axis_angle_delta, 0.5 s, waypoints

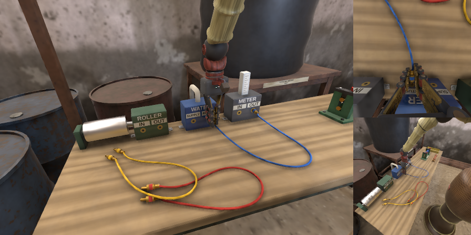R 720 -30 899, -1 0 -100, -7 100 0, 11. Base. Camera 133 233 1260, 87 -17 -47, -22 -97 -7

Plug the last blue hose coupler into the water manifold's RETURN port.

position: 0.9 0.0 0.2; rotation: 0.08 -1.00 -0.01 1.0; gripper: 0.0
base: 0.0 0.0 0.0
